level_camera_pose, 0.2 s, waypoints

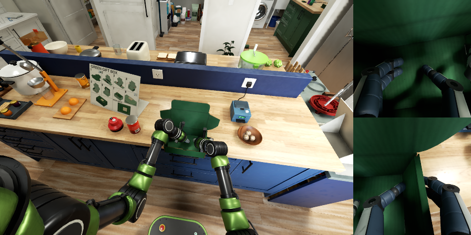R 168 768 465, 24 74 63, 97 -14 -21, 24, tips 0 -21 144, 12 20 145, -12 20 145. L 24 778 474, 9 92 37, 91 7 -41, 38, tips 0 28 146, 12 -26 146, -12 -27 147. Base. Head 8 50. Camera 1711, 0 77 64, 100 0 0
R542692366524574563597486479024t500500500i500500500m500500500 L506695369509592537591507459038t500500500i500500500m500500500 B500500500 E500500

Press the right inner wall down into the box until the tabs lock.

R542694367528577557596481479029t500497501i500501500m500503501 L506697368508593536591508459044t500507501i500500501
